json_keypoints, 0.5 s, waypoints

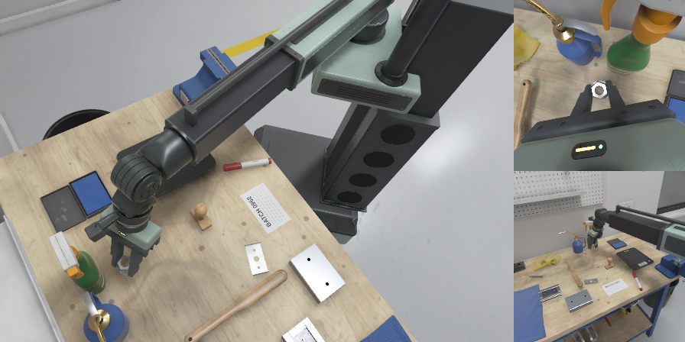R 487 769 76, 12 35 -93, 95 -32 0, 31. Camera 272 966 910, -2 -51 -86, -98 -17 12
{"arm": {"points": [472.9, 726.8, 187.9, 462.8, 777.2, 76.5, 511.1, 761.1, 76.5]}}

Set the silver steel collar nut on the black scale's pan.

{"arm": {"points": [481.9, 527.5, 188.5, 479.5, 577.0, 77.3, 517.4, 561.7, 77.2]}}
